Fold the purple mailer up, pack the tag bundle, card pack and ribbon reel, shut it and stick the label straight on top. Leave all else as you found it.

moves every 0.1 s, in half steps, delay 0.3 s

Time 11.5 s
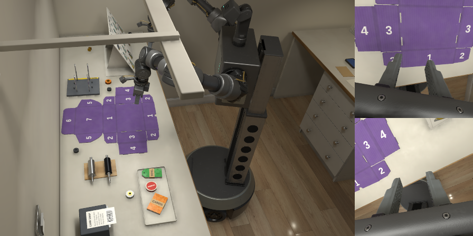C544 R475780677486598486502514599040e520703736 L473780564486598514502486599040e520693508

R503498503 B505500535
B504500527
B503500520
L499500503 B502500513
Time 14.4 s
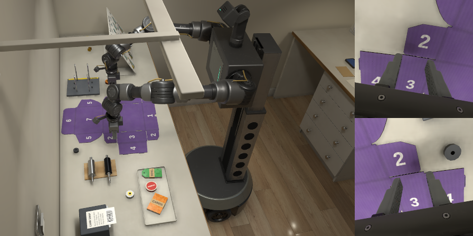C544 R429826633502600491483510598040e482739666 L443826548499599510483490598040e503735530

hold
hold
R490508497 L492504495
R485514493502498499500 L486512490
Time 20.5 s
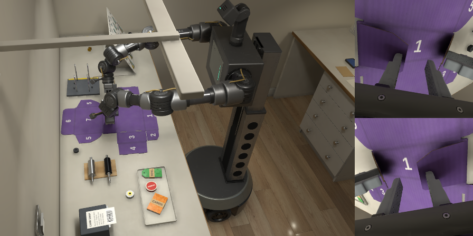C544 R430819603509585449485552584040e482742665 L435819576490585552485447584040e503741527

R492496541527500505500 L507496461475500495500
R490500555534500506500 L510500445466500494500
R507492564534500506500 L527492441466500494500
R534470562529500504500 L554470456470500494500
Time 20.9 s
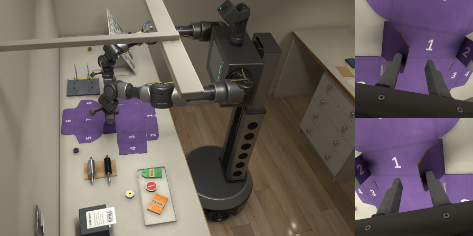C544 R429816610507593464483537592040e483737660 L436816569493593537483463591040e502734531

R561468556520500503500 L579468471480500497500
R584486548 L596486488489500498500
R594508542504498500500 L602510494e532488414
R596518539502500499500 L603522496497500499500
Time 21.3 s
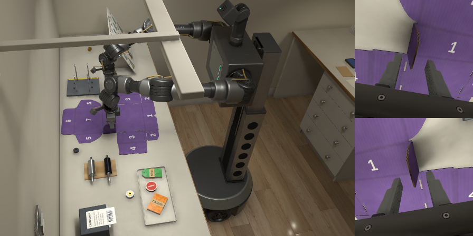C544 R432813622503599484483516597040e482728668 L443813559497599516482484597040e504726526

R593524538502500499500 L601524497
R593528538502500499500 L600528499499500498500
R588534536502500499500 L594534499499500496500
R580542532502500499500 L587542498
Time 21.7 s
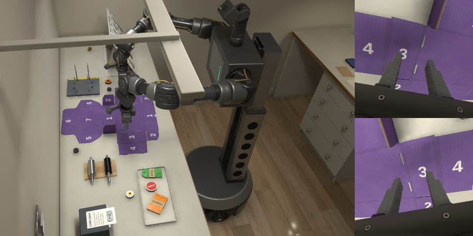C544 R450814631502599488482512598040e482727690 L464814557497599511482488598040e511725510

R571554529 L576552497497500499500
R561562526 L565562497
R543552518502500499500 L546552498e504530492
R521528511 L525530497499500498500
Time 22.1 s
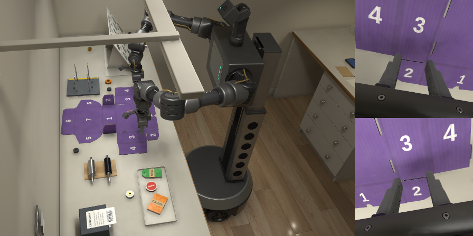C544 R468822638501599490482510598040e483733700 L483822556498599510481489598040e515730501

L506506500
hold
hold
R498512494 L498512501
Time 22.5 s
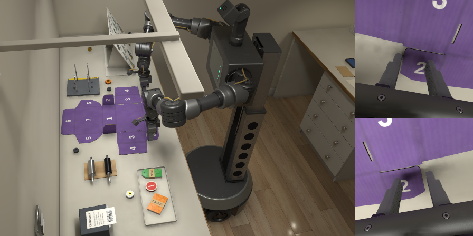C544 R475830641501600491482509598040e483738703 L490830556498600509481491598040e515734500

R495522491 L497524503
R496520489 L496520506
R500508489 L497506510
R502502489 L498502511
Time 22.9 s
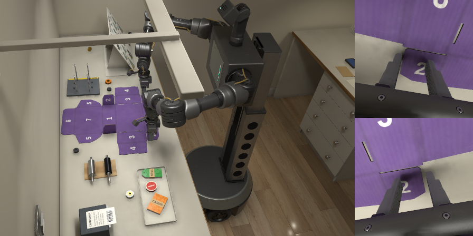C544 R474832640501600491482509598040e483739702 L490833556498600509482491598040e515736501

R504500488499498498500 L498500511
R503494486 L498494511
R503486486 L497486514
R503476486 L497476516
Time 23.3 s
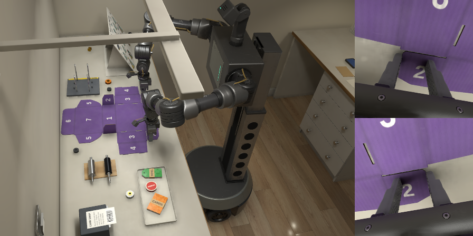C544 R474833639501600492482508598042e483740699 L490833557498600508481492598041e514736502

R503472484 L498472518
R504470482 L497470520
R503472480 L497472520
R503486486 L498486511
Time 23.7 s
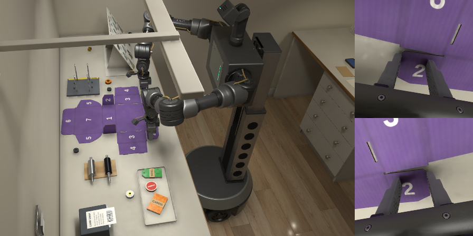C544 R474829639502600493482507598042e483737699 L490830558499600507481493598042e513734503

R501504497 L499504503
R499520509 L501520491
R497528514496500500500 L501526487
R499528509 L501526491
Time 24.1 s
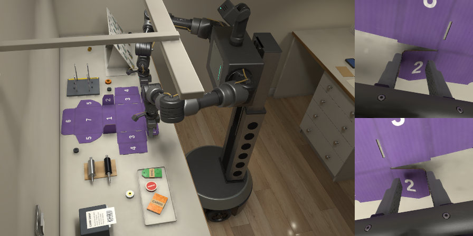C544 R475826638502600493482508598041e483735699 L490827558499600508482492598041e514732503

R501524502 L501524497
R502514493 L500514506
R503502490 L500504511
R501488491 L497490510
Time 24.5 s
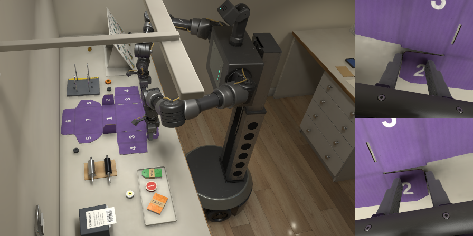C544 R474832639502600491482509598040e483739701 L490832557498600509482491598040e514736501

R502480489 L498480511
R503474486 L499472513
R504470482 L498468518
R504466477 L496466523
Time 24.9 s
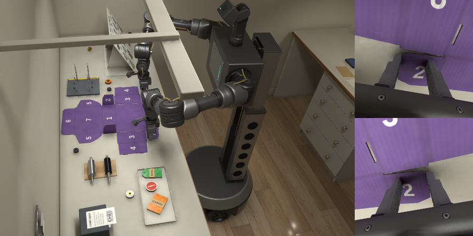C544 R474830639502600492482509598041e483738700 L490831558498600508481492598041e514735502

R505466473 L493466528
R506468466 L494468534504500500500
R507470461493500498500 L491470540507500502500
R508470459484500497500 L492470541516500503500
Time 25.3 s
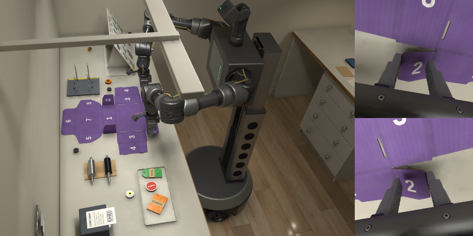C544 R475824636502600492482508598041e482734698 L489824561499600508481492598040e513731504

R509472456475500496500 L491472546524500506500
R510476453470500494500 L492476548528500507500
R509482450470500494500 L491482550530500506500
R509490450468500495500 L489490551532500505500e514526475
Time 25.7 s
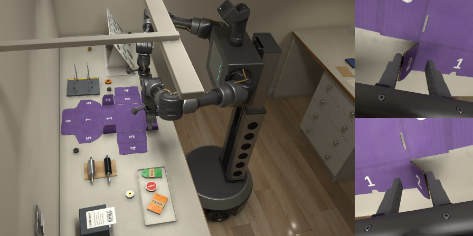C544 R476818627503598482482518597040e482733698 L488818569497598518482482597040e513729504

R509500450467500493500e506536528 L488498549534500506500e517536472
R509508454467500493500 L491508546533500507500
R507514457468500495500 L493516543532500505500
R509528460473500495500 L493528539527500505500
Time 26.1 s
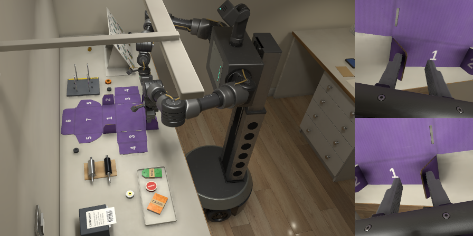C544 R479816617508592461483539590040e484739703 L486816579493592538483461590040e516735499

R506538466480500497500 L494538534520500503500
R505542473489500498500 L495542527511500502500
R504540482 L496540518
R503526490 L499526509
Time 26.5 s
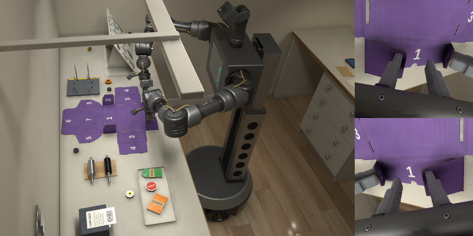C544 R480821609510583445485556582040e485749706 L484821587490583555484444582040e518746496

R503508497 L501508502
R500486504 L502486495
R499468513502500499500 L504470488498500501500
R495456527509500501500 L505456475491500499500
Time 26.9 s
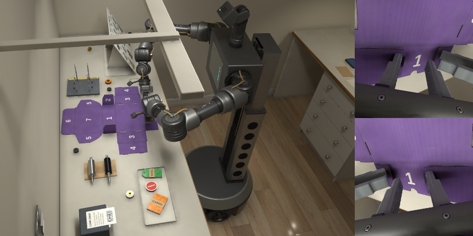C544 R480826606511582444485557580040e485754705 L484826590490582556485443581040e517751497

R495454538518500504500 L508454463482500496500
R491466540523500504500 L507464461477498496500
R494482536525500504500 L508480465477500496500e491448516
R494492534525500504500 L506490466476500494500e489452517
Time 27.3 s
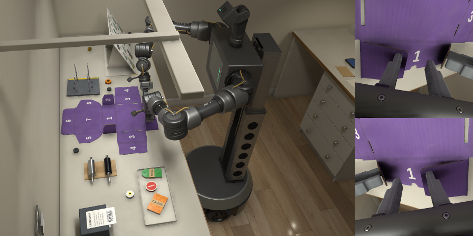C544 R480819611510585449484552584040e485747706 L484819585490585551484448584040e518743496

R492492535525500505500 L506494464475500495500
R490496547530500506500 L508498452468500495500
R486498561534500506540e497452469 L511500438463500492540
R472482564533500507500 L498480430467500493500
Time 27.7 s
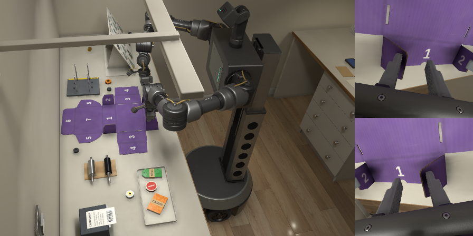C544 R478816619507593464483537591040e483738703 L486816578493593536482463591040e516734499

R455464562527500505500 L481464426475500495500
R439478561518500504500 L466476421482500496500
R429502562511500502500 L458504415489500498500
R426526564509500501500 L454526415493500498500
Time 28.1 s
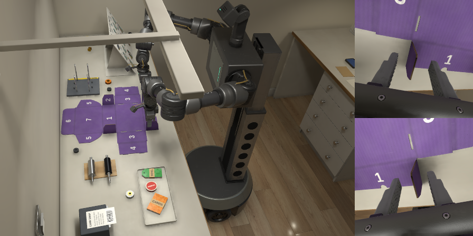C544 R473812631503599485482516597059e483728699 L485812564497599515481484597067e515724503

R426534559507500502500 L452534417493500498500
R435544550507500502500 L458544428493500498500
R443556542505500502500 L463556439494500500500
R454568530505500502500 L468566454494500500500e487536511
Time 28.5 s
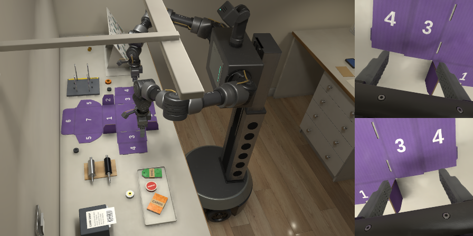C544 R458815643502600492482509598080e484728701 L476815547499600509481491598080e517725499

R461568521 L472568465e488532513
R476546511503500501500 L482546481e491524510
hold
hold
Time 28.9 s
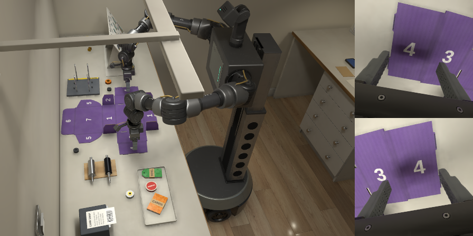C544 R448828650501600495482505598080e483736698 L469828537500600505481495598080e515732501

hold
hold
hold
hold
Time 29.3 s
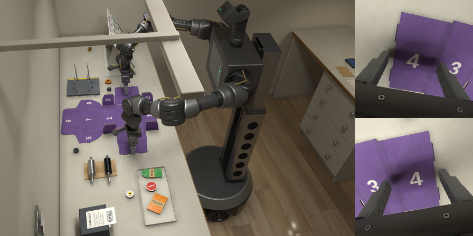C544 R447830651501600495482505598080e482737697 L469830536499600505481495598080e515734501

hold
R500500500 L501498502
hold
L498500501
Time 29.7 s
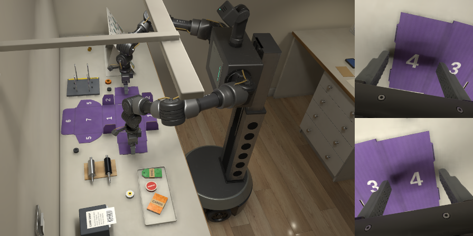C544 R447830651501600495482505598080e482737697 L468830536499600505481495598080e515734501

hold
hold
R503510497 L503514501
R504520494 L502524506
